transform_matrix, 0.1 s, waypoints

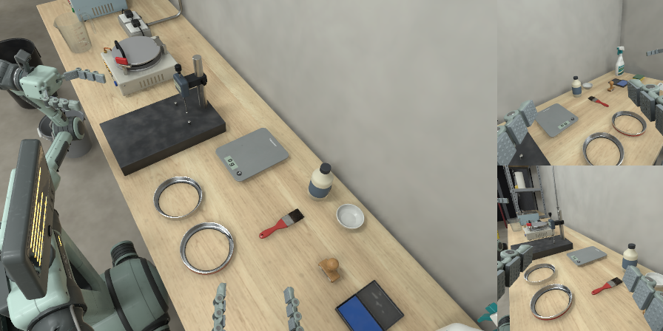R 455 -350 1203, 48 87 -8, 83 -49 -27, 116. L 353 260 1269, 74 -67 -7, -66 -74 14, 116. Camera 344 -497 1823, 32 51 -80, 85 -53 0
right matrix: 0.272 0.832 0.484 0.455 -0.063 -0.487 0.871 -0.350 0.960 -0.267 -0.080 1.203; gripper: 0.116
left matrix: 0.148 -0.659 0.738 0.353 0.059 -0.739 -0.672 0.260 0.987 0.143 -0.070 1.269; gripper: 0.116

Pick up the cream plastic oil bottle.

right matrix: 0.330 0.788 0.519 0.495 -0.084 -0.523 0.848 -0.332 0.940 -0.324 -0.107 1.196
left matrix: 0.148 -0.659 0.737 0.353 0.059 -0.738 -0.672 0.260 0.987 0.143 -0.070 1.269
